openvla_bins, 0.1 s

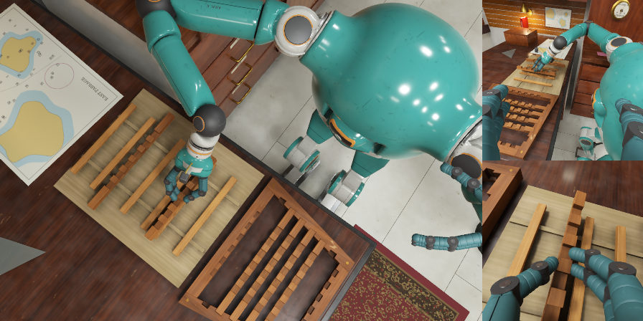R -147 87 994, -34 74 58, -92 -39 -4, 12, tips 0 -14 146, 12 16 147, -12 15 148. L 351 80 719, -82 -30 49, 46 -85 24, 126, tips 0 75 145, 12 -74 147, -12 -74 147. Base. Camera 1836, 0 -30 -95

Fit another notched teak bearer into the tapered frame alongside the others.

143 139 125 128 128 128 0 128 128 128 128 128 128 128 128 128 128 128 128 128 128 128 255 128 128 128 128 128 128 128 128 128 128 128 128
